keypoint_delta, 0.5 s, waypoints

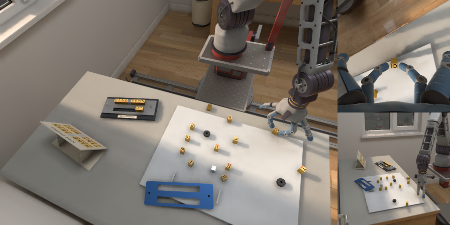R 381 715 412, -1 100 0, 65 1 -76, 126, tips 18 -98 131, 18 104 128, -18 20 147, -18 -20 147. Camera 758, -7 82 57, 100 8 0

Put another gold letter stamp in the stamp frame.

R500506500501500501499500499i500500501m500492501r500508501
